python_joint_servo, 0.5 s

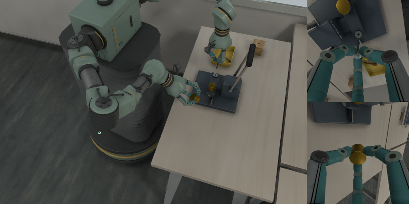R joints 102 43 -109 136 -155 72 -78, 491 -95 145, 60 34 -73, 80 -34 50, 24, tips 0 -20 146, 17 10 146, -18 10 146. L joints 94 30 -79 99 -130 123 -138, 510 119 181, 5 -4 -100, -97 -26 -4, 8, tips 0 11 146, 10 -6 146, -11 -6 146. Torso joints 257. Base. Camera 747 -793 1163, -32 48 -82, 87 49 -5
right.servo_j([1.786, 0.752, -1.897, 2.372, -2.707, 1.256, -1.353])
right.gripper.move(0.024)
right.move_thumb(0.000, -0.020, 0.146)
right.move_index(0.017, 0.010, 0.146)
right.move_middle(-0.018, 0.010, 0.146)
left.servo_j([1.635, 0.520, -1.380, 1.724, -2.263, 2.144, -2.414])
left.gripper.move(0.008)
left.move_thumb(0.000, 0.011, 0.146)
left.move_index(0.010, -0.006, 0.146)
left.move_middle(-0.011, -0.006, 0.146)
torso.move(0.257)
base.move(0.000, 0.000, 0.000)

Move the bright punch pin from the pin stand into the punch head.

right.servo_j([1.787, 0.753, -1.896, 2.373, -2.707, 1.256, -1.353])
right.gripper.move(0.010)
right.move_thumb(0.000, 0.002, 0.134)
right.move_index(-0.012, -0.005, 0.127)
right.move_middle(0.011, -0.005, 0.127)
left.servo_j([1.619, 0.474, -1.437, 1.659, -2.259, 2.134, -2.464])
left.gripper.move(0.000)
left.move_thumb(0.000, -0.003, 0.138)
left.move_index(-0.008, 0.004, 0.134)
left.move_middle(0.006, 0.007, 0.134)
base.move(0.000, 0.000, -0.001)
